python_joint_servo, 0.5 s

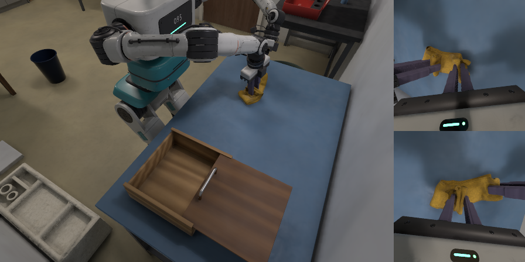R joints 103 -10 -116 76 -71 53 -85, 440 159 29, 7 24 -97, 27 93 25, 26. L joints 102 74 -117 109 -67 56 -145, 426 265 35, 9 -47 -88, -17 86 -48, 8. Torso joints 283. Base. Camera 615 -651 705, -32 54 -78, 86 51 1
right.servo_j([1.803, -0.170, -2.018, 1.323, -1.232, 0.926, -1.475])
right.gripper.move(0.026)
left.servo_j([1.786, 1.286, -2.037, 1.897, -1.173, 0.982, -2.532])
left.gripper.move(0.008)
torso.move(0.283)
base.move(0.000, 0.000, 0.000)

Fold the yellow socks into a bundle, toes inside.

right.servo_j([1.893, -0.104, -1.944, 1.393, -1.190, 1.001, -1.475])
left.servo_j([1.785, 1.286, -2.037, 1.896, -1.172, 0.981, -2.534])
left.gripper.move(0.005)
